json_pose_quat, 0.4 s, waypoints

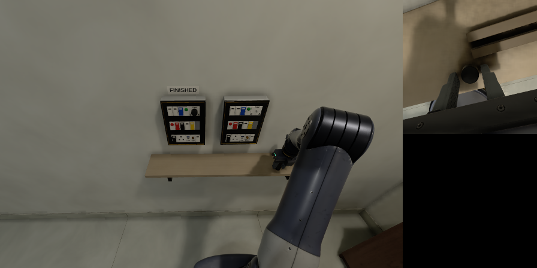R 530 -251 821, 16 0 -99, -1 -100 0, 36. Base. Camera 26 151 1459, 77 -1 -64, -2 -100 0
{"arm": {"position": [0.530, -0.251, 0.821], "rotation": [0.001, 0.997, -0.003, 0.081], "gripper": 0.036}, "base": [0.000, 0.000, 0.000]}

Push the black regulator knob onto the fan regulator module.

{"arm": {"gripper": 0.019}}
